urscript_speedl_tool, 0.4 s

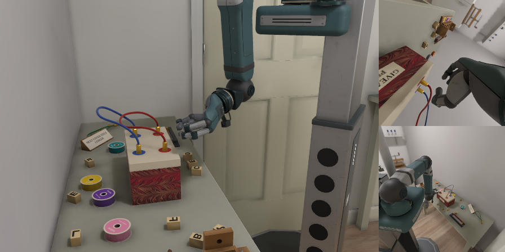R -38 282 785, -96 25 -15, 17 4 -98, 15, tips 17 26 106, 17 68 108, 6 43 74. Base. Camera 1241, -1 32 95, 100 2 0

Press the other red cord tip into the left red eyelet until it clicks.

speedl(in_tool([-0.123, 0.032, -0.112, -0.01, 0.80, 0.67]), a=5)
rq_move(148)
set_thumb([-0.003, -0.032, 0.027])
set_index([-0.003, 0.027, 0.024])
set_middle([0.000, 0.000, 0.000])
set_base([0.000, 0.000, 0.000])
